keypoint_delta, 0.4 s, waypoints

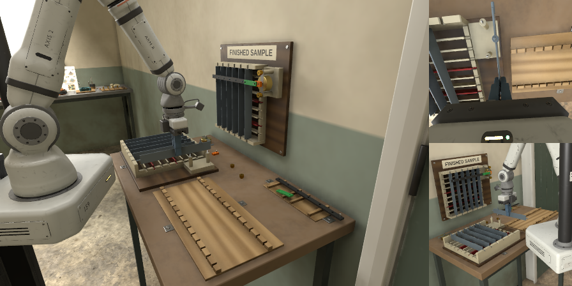R -133 327 818, 1 100 0, 47 -1 -89, 2. Base. Camera 423, -1 34 94, 100 3 0

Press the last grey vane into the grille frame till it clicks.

R459503583502500497498501505 B500500500
